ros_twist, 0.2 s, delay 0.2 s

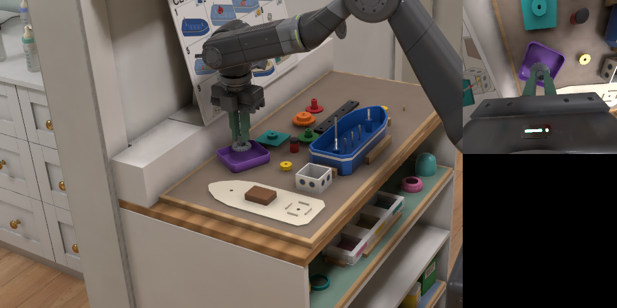R 673 -63 83, 0 0 -100, -99 14 0, 14. Base. Camera -49 1303 857, 43 -77 -47, -89 -44 -8

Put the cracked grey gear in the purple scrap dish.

twist: {linear: {x: 0.000, y: 0.000, z: -0.063}, angular: {x: 0.00, y: 0.00, z: 0.00}}
gripper: {position: 0.000}
cmd_vel: {linear: {x: 0.000, y: 0.000}, angular: {z: 0.00}}
